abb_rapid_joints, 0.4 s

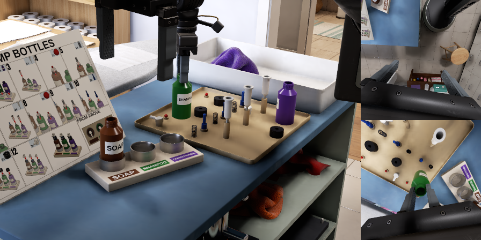R joints 97 33 -117 96 -66 4 120, 540 -279 155, 1 0 -100, -52 85 0, 27. L joints 147 52 -127 130 -78 31 -134, 388 357 406, 0 0 -100, -91 42 0, 110. Torso joints 877. Base. Camera 80 1046 650, 30 -86 -40, -94 -34 3
T_ROB_R: MoveAbsJ [97.4,33.4,-117.0,95.7,-66.3,3.7,120.1], vmax, fine, tool0;
T_ROB_R: g_MoveTo 26.6;
T_ROB_L: MoveAbsJ [146.7,51.7,-126.6,129.9,-77.8,31.4,-134.4], vmax, fine, tool0;
T_ROB_L: g_MoveTo 110.0;
Set_torso [877.3];
Set_base [0.0,0.0,0.0];

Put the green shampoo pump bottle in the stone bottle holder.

T_ROB_R: MoveAbsJ [98.9,18.7,-112.2,92.3,-70.5,7.6,131.1], vmax, fine, tool0;
T_ROB_R: g_MoveTo 0.2;
T_ROB_L: MoveAbsJ [146.8,51.6,-126.4,130.0,-77.9,31.6,-134.2], vmax, fine, tool0;
Set_torso [876.1];
